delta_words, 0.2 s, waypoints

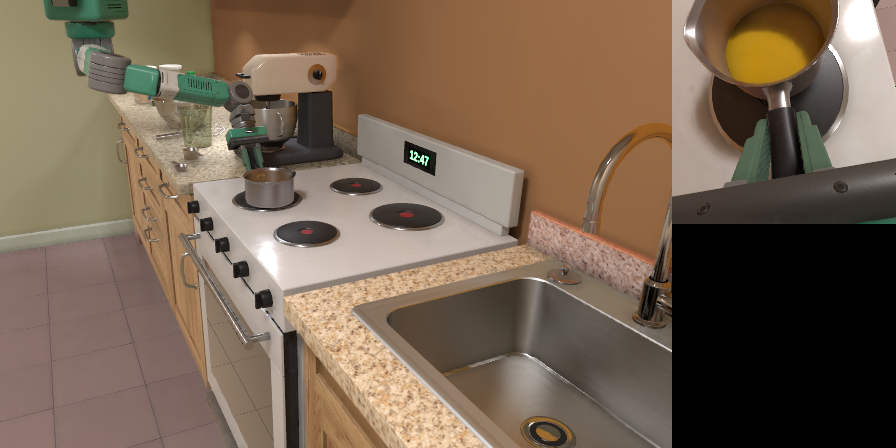R -225 458 1593, 26 84 -48, -88 0 -48, 25. Base. Camera 1441, 0 36 93, 100 -1 0

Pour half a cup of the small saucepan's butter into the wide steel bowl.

R left 6 up 32 near 2 tipnear 2 ccw 2 tipright 1 close 25 B500500500
